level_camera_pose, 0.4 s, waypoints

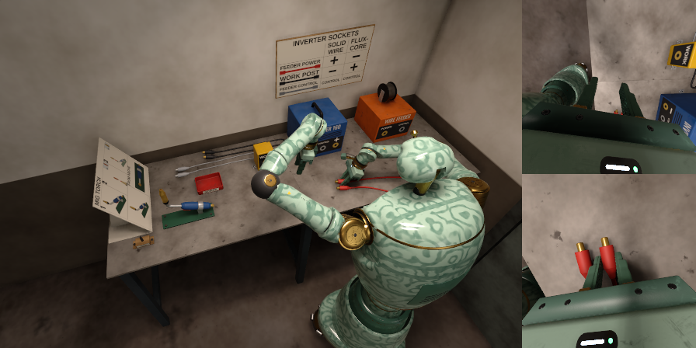R 382 1181 1012, -41 91 -2, -4 0 100, 23. L 126 899 847, -19 98 -2, -6 1 100, 40. Base. Camera 2020, -2 74 67, 100 3 0
R595795503459591498496500600023 L531725462481598498494501600040 B500500500

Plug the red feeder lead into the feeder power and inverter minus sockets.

R597787503459591498498501600000 L535726464480598498494501600040
